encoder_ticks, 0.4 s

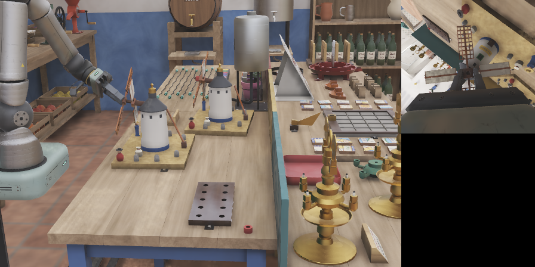R joints -47 3 23 140 -71 66 -92, 329 220 198, 80 -29 -53, -17 74 -66, 23. Torso joints 452. Base. Camera 792 -1557 647, -10 95 -31, 100 10 -3
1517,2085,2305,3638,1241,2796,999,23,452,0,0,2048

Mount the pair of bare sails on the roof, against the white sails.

1526,2094,2296,3634,1223,2786,1000,0,452,0,0,2048
